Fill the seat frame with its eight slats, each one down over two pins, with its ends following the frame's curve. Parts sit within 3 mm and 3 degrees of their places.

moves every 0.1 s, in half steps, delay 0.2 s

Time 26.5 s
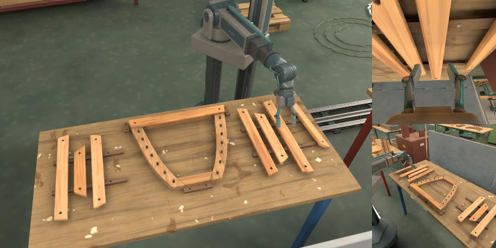C547 R613771507510588453598500522061e597720556

R500500500
hold
R501506496
R501516492
R502532484
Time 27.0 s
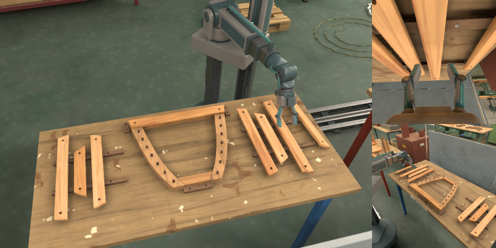C547 R614771507511588453598500522061e597721556

R505546476
R505546476
R505536480
R502524488
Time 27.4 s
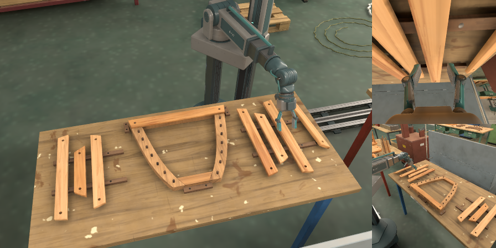C547 R615777503511588453598500522061e598726552

hold
hold
hold
R500500500500500500460
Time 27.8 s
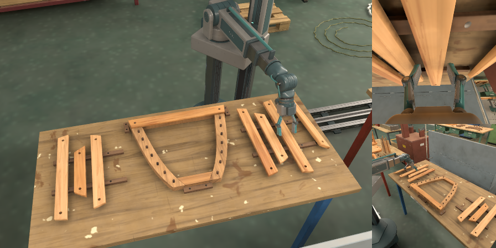C547 R615780502511588453598500522061e598728551

R500500500500500500460
R500500500500500500460
R500500500500500500460
R500500500500500500460
R500500500500500500490
